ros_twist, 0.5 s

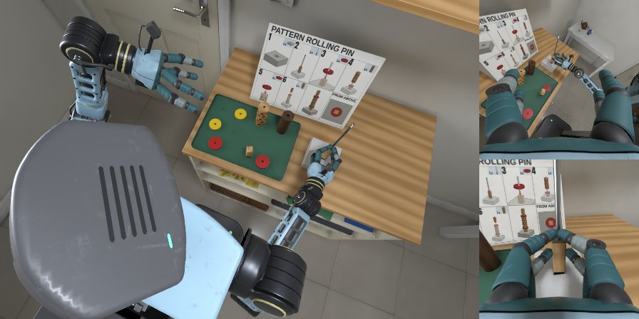R 514 -331 121, 98 -11 -14, -11 -99 0, 0, tips 19 -10 132, 19 5 130, -19 18 134, -19 -18 134. L 373 86 429, 30 -84 -44, -80 -47 36, 112, tips 19 66 131, 19 -66 131, -19 -66 131, -19 66 131. Base. Camera 98 -128 894, 31 9 -95, 41 -91 4

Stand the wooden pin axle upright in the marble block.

right_twist: {linear: {x: -0.002, y: -0.001, z: 0.001}, angular: {x: -0.04, y: -0.11, z: 0.08}}
right_gripper: {position: 0.000}
right_thumb: {thumb_x: 0.000, thumb_y: 0.000, thumb_z: 0.000}
right_index: {index_x: 0.000, index_y: 0.000, index_z: 0.000}
right_middle: {middle_x: 0.000, middle_y: 0.000, middle_z: 0.000}
right_ring: {ring_x: 0.000, ring_y: 0.000, ring_z: 0.000}
left_twist: {linear: {x: 0.000, y: -0.002, z: 0.000}, angular: {x: 0.00, y: 0.00, z: 0.00}}
left_gripper: {position: 0.112}
left_thumb: {thumb_x: 0.000, thumb_y: 0.000, thumb_z: 0.000}
left_index: {index_x: 0.000, index_y: 0.000, index_z: 0.000}
left_middle: {middle_x: 0.000, middle_y: 0.000, middle_z: 0.000}
left_ring: {ring_x: 0.000, ring_y: 0.000, ring_z: 0.000}
cmd_vel: {linear: {x: 0.000, y: 0.000}, angular: {z: 0.000}}
